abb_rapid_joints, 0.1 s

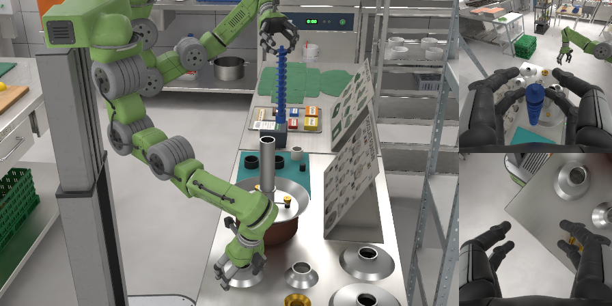R joints 47 8 67 18 124 147 39, 378 -492 177, -19 28 -94, 82 58 1, 75, tips 18 -45 147, 18 45 147, -18 45 146, -18 -45 147. L joints 15 4 97 31 126 -139 91, 539 86 581, 19 -89 -42, -98 -21 0, 49, tips 19 33 146, 18 -33 147, -18 -23 145, -18 22 145. Torso joints 826. Base. Camera 368 -1615 1149, 0 87 -48, 100 -1 -3
T_ROB_R: MoveAbsJ [46.8,7.7,67.0,18.3,124.0,147.1,39.0], vmax, fine, tool0;
T_ROB_R: g_MoveTo 74.7;
T_ROB_R: Set_thumb [18.5,-45.2,146.8];
T_ROB_R: Set_index [18.4,45.5,146.8];
T_ROB_R: Set_middle [-18.4,45.3,146.4];
T_ROB_R: Set_ring [-18.4,-45.2,146.7];
T_ROB_L: MoveAbsJ [15.5,4.2,96.8,30.6,126.1,-138.7,91.0], vmax, fine, tool0;
T_ROB_L: g_MoveTo 49.4;
T_ROB_L: Set_thumb [18.5,32.6,146.3];
T_ROB_L: Set_index [18.4,-32.8,146.9];
T_ROB_L: Set_middle [-18.4,-22.8,145.2];
T_ROB_L: Set_ring [-18.4,22.4,145.1];
Set_torso [825.8];
Set_base [0.0,0.0,0.0];

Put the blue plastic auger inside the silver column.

T_ROB_R: g_MoveTo 75.0;
T_ROB_R: Set_thumb [18.2,-45.2,146.7];
T_ROB_R: Set_index [18.4,45.2,146.8];
T_ROB_R: Set_middle [-18.4,45.0,146.7];
T_ROB_R: Set_ring [-18.4,-45.5,146.7];
T_ROB_L: MoveAbsJ [10.0,7.7,96.7,30.5,127.8,-139.4,95.2], vmax, fine, tool0;
T_ROB_L: Set_thumb [18.5,32.7,146.3];
T_ROB_L: Set_index [18.4,-32.9,146.8];
T_ROB_L: Set_middle [-18.4,-6.2,139.5];
T_ROB_L: Set_ring [-18.4,5.9,139.5];
Set_base [-0.1,-0.1,0.0];
